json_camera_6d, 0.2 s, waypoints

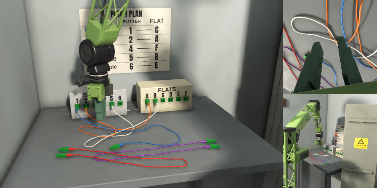R -143 88 902, 1 95 32, 18 -32 93, 26. Base. Camera 444, -1 -95 -32
{"arm": {"position": [-0.143, 0.088, 0.902], "rotation": [-0.984, -0.048, 0.169, 0.175, -0.321, 0.931], "gripper": 0.026}, "base": [0.000, 0.000, 0.000]}

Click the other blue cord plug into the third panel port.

{"arm": {"position": [-0.128, 0.095, 0.886], "rotation": [-1.000, 0.005, 0.013, 0.011, -0.324, 0.946], "gripper": 0.026}, "base": [0.000, 0.000, 0.000]}
